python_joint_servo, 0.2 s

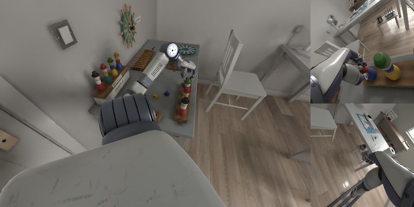R joints 110 4 -83 69 -108 90 -116, 621 66 1113, 0 0 -100, 100 0 0, 96, tips 15 -12 123, 21 106 124, 4 106 125, -13 107 122, -28 104 102. L joints 0 49 39 97 69 -84 -28, 461 562 873, 15 -3 -99, -97 21 -15, 19, tips 15 -28 124, 24 -61 126, 6 -63 125, -10 -43 55, -22 -42 51. Torso joints 599. Base. Head 71 48. Camera 76 74 1309, 22 63 -75, 94 -33 0
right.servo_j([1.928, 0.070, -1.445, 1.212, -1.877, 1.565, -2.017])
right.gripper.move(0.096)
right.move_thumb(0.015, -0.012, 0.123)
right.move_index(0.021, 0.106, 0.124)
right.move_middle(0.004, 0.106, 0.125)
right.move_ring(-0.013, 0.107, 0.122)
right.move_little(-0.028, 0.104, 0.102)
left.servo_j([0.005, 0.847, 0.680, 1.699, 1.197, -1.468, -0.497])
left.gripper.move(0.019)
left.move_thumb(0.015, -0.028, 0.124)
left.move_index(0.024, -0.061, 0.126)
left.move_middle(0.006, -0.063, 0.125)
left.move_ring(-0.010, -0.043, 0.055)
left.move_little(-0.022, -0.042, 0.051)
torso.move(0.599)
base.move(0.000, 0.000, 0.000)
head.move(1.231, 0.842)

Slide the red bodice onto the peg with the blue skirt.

left.servo_j([0.006, 0.848, 0.680, 1.699, 1.198, -1.470, -0.495])
left.gripper.move(0.004)
left.move_thumb(0.016, -0.037, 0.122)
left.move_index(0.023, -0.056, 0.125)
left.move_middle(0.006, -0.059, 0.124)
left.move_ring(-0.010, -0.044, 0.055)
left.move_little(-0.022, -0.042, 0.050)
